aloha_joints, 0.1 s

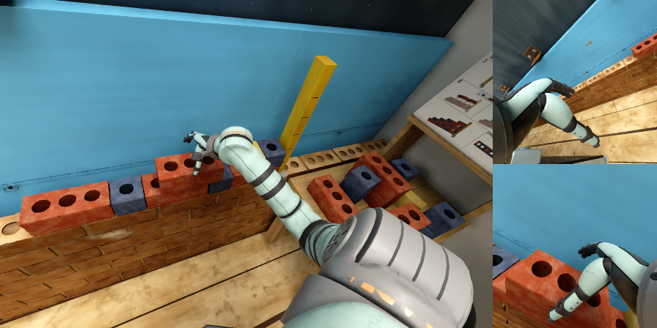R joints 15 33 11 116 48 -82 66, 537 -355 744, 27 28 -92, 88 -45 12, 81, tips 12 -21 98, 17 99 99, 4 100 100. L joints -66 81 119 115 145 -104 47, 318 457 1119, 0 0 -100, -100 0 0, 81, tips 13 10 103, 18 -89 104, 3 -90 105. Torso joints 138. Base. Head -49 38. Camera 188 -65 1243, 33 -59 -73, -73 -66 20
[-1.156, 1.411, 2.079, 2.003, 2.531, -1.808, 0.815, 1.00, 0.013, 0.010, 0.103, 0.018, -0.089, 0.104, 0.003, -0.090, 0.105, 0.268, 0.574, 0.189, 2.025, 0.845, -1.428, 1.160, 1.00, 0.012, -0.021, 0.098, 0.017, 0.099, 0.099, 0.004, 0.100, 0.100, 0.138, 0.000, 0.000, 0.000, -0.854, 0.662]

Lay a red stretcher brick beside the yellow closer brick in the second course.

[-1.156, 1.411, 2.080, 2.003, 2.532, -1.808, 0.815, 1.00, 0.013, 0.010, 0.103, 0.018, -0.089, 0.104, 0.003, -0.090, 0.105, 0.257, 0.556, 0.181, 2.011, 0.811, -1.389, 1.148, 1.00, 0.012, -0.021, 0.098, 0.017, 0.100, 0.098, 0.004, 0.100, 0.099, 0.138, 0.000, 0.000, 0.000, -0.854, 0.662]
